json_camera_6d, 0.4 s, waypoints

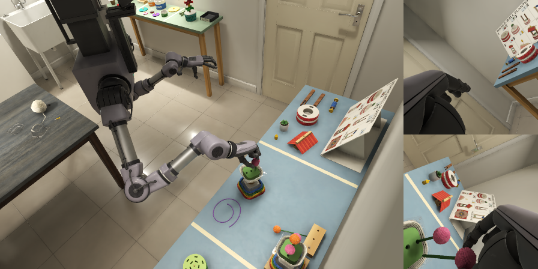R 216 109 1090, 59 70 40, 64 -71 31, 15, tips 15 25 124, 22 65 126, 5 45 62, -12 42 56, -28 40 51. L 27 -375 1620, 57 40 72, -81 41 42, 96, tips 15 22 118, 27 -115 120, 5 -117 119, -17 -116 115, -42 -112 96. Base. Camera 1151, -13 -67 -73
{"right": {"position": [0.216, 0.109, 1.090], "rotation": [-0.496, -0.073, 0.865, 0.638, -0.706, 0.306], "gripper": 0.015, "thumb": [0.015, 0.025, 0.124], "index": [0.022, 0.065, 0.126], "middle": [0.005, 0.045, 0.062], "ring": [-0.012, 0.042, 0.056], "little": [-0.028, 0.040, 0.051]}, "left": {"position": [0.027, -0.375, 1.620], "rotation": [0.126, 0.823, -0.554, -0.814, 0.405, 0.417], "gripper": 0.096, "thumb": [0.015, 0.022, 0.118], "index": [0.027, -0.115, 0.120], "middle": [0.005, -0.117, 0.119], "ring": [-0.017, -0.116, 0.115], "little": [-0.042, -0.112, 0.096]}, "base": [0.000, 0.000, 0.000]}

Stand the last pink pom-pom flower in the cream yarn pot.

{"right": {"position": [0.185, 0.099, 1.114], "rotation": [-0.563, 0.118, 0.818, 0.563, -0.670, 0.484], "gripper": 0.000, "thumb": [0.016, 0.037, 0.121], "index": [0.021, 0.055, 0.123], "middle": [0.005, 0.044, 0.063], "ring": [-0.012, 0.043, 0.056], "little": [-0.028, 0.041, 0.050]}, "left": {"position": [0.027, -0.374, 1.620], "rotation": [0.114, 0.829, -0.547, -0.816, 0.392, 0.425], "gripper": 0.095, "thumb": [0.015, 0.023, 0.118], "index": [0.027, -0.118, 0.117], "middle": [0.005, -0.116, 0.120], "ring": [-0.017, -0.116, 0.116], "little": [-0.042, -0.112, 0.096]}, "base": [0.000, 0.000, 0.001]}
